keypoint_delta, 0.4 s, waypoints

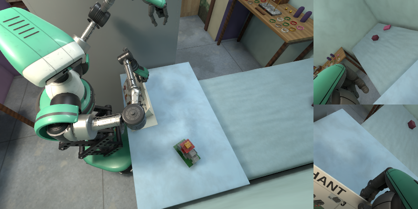R -121 717 632, -21 98 -6, 94 22 28, 0, tips 15 40 124, 23 52 125, 7 52 125, -10 40 63, -21 39 56. L 5 395 718, 11 99 2, -99 11 -4, 14, tips 15 -27 124, 15 -67 125, 7 -43 74, -10 -40 66, -21 -39 60. Base. Camera 1697, -2 85 53, 100 3 0

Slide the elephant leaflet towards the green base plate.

R503499486500501500500501500t503521491i498490496m498489494r500500496l500500497 L500500500505500501496501500t500500500i500500500m500500500r500500499l500500500 B500500500
